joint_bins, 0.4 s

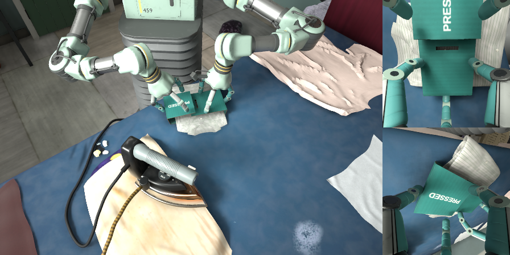R joints 67 13 -70 106 -132 101 130, 403 93 57, -11 43 -90, -24 86 44, 98, tips 0 -58 146, 49 28 147, -49 28 147. L joints 70 60 -76 133 -130 100 -94, 368 217 41, 5 -20 -98, -71 -70 10, 97, tips 0 57 147, 48 -28 147, -49 -28 146. Torso joints 320. Base. Camera 1056 207 780, -60 -6 -80, -8 100 -1

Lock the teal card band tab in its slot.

128 128 128 127 128 128 128 173 128 129 128 128 128 128 128 128 128 128 128 128 128 128 128 128 172 128 128 128 128 128 128 128 128 128 128 128 128 128
